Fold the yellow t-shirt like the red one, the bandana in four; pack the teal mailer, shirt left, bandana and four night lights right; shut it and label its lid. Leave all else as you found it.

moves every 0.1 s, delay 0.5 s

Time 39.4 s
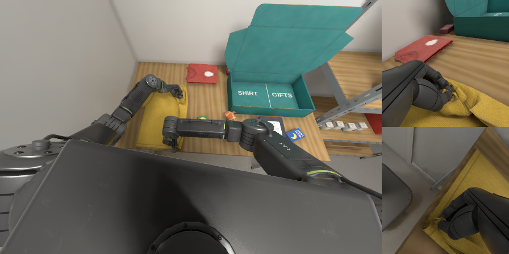C565 R482660298546589495412546511000t512537602i516548606m503547605r490541603l477543592e555599288 L484656369541587471442500419000t513460601i518451605m504452604r490455602l477453592e428605295

R501499499
L501499499
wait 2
R501499499 L501498499499500499500
R501499499500500501500e502495504 L500498499498500498500
R501498499500500502500e504493506 L498497499496500495500
R501498499500500504500e506492507 L497497499494500492500
R501498499500500506500t503518491i501485494m501494497r500501500l500502500 L496497500493500490500
R501498499500500508500t502504499i501495498m501499499r500506500l500505500 L496498500492500489500t503481490i499515494m500506498
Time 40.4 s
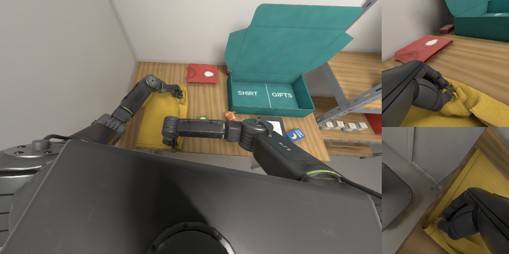C565 R482660298547588495412547511000t512537602i516548606m503547605r490541603l477543592e554599288 L484656370541586471442500419000t513460601i518451605m504452604r490455602l477453592e428605295

R502498499501500510500t500493502i500501500m501503501r500505499l500508500 L496498500492500490500t502484492i499513495m500505498
R501498499501500511500t500492502i499502499r500506500l500506500 L497499500493500491500t502486493i499512495
R500498499502501512500t500489501i500505499m500506500r500507500l500507500 L498499499495500494500t502492496i500509497m501503499r500498500l500499500
R499498499502501513500t500494501i500503500m500502500r500504500l500503500 L498499499t500503501i500503499m501500500r500495500l500496500
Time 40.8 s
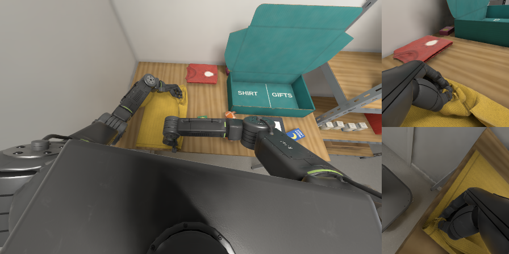C565 R481660298544590495411544511000t512537602i516548606m503547605r490541603l477543592e555597290 L483656369546582467442500419000t513460601i518451605m504452604r490455602l477453592e429605296

R499498498501500513500t500495501i500505501m500505500r500506500l500506500 L498499499499500498500t500515503i500496500m500494501r500493500l500493500
R499499499501500513500t500497500m500503500 Lt499513503i500498500m500497501
R498499499501500513500t500496500i500505500m500505500r500506500l500506500 L499499499499500499500t499517502i500492501m500492501r500492500l500493500
R497499499502500512500t500499500i500501500m500501500r500501500l500501500 L499499499t500505500i500498500m500498500r500497500l500497500
